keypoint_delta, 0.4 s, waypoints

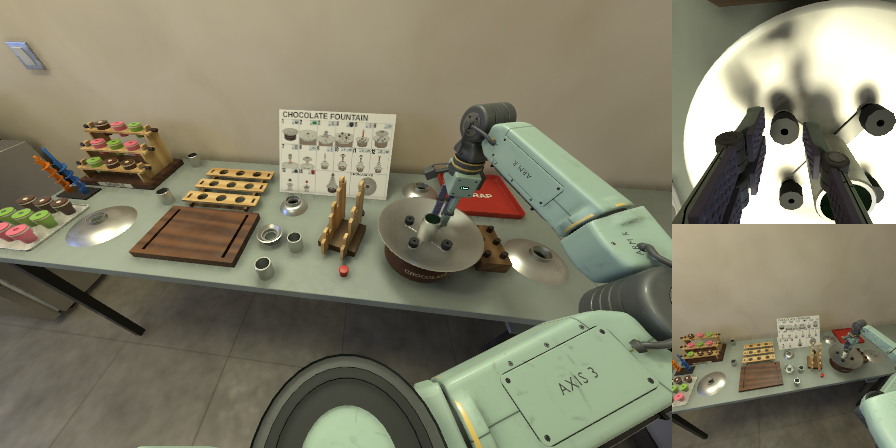R 291 416 447, -1 100 0, -19 0 -98, 31. Base. Camera 551, 0 71 70, 100 0 0

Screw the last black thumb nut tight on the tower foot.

R500507501455500485545500512 B500500500
